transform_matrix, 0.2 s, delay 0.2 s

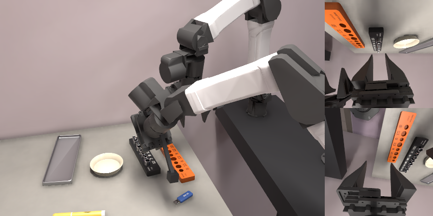R 317 -175 120, 1 -21 -98, 97 22 -4, 66. L 455 -102 84, 18 -71 -68, 96 29 -5, 34. Camera 533 616 589, -13 -88 -46, -99 15 0
right matrix: -0.223 0.975 0.011 0.317 0.953 0.220 -0.206 -0.175 -0.203 -0.035 -0.978 0.120; gripper: 0.066
left matrix: -0.228 0.956 0.182 0.455 0.639 0.289 -0.713 -0.102 -0.735 -0.046 -0.677 0.084; gripper: 0.034

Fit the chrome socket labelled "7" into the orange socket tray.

right matrix: -0.148 0.989 0.006 0.320 0.967 0.146 -0.209 -0.173 -0.207 -0.025 -0.978 0.119
left matrix: -0.222 0.957 0.186 0.459 0.638 0.287 -0.715 -0.108 -0.737 -0.040 -0.674 0.079
